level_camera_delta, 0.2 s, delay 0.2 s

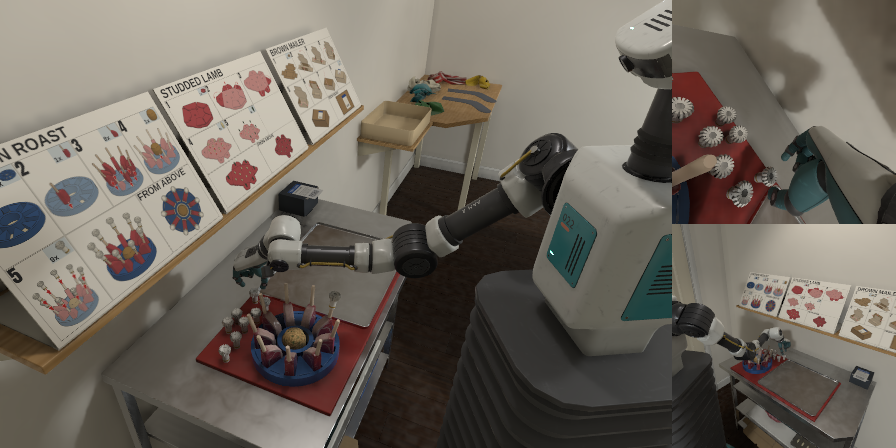R -203 801 927, 4 98 20, -99 1 15, 25, tips 15 19 125, 15 75 126, 6 43 74, -10 40 66, -22 39 59. Base. Camera 884, 2 54 84, 100 -3 0

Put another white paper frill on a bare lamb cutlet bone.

R499508500501499501499t500500500i500500500m500500500r500500499l500500500 B500500500
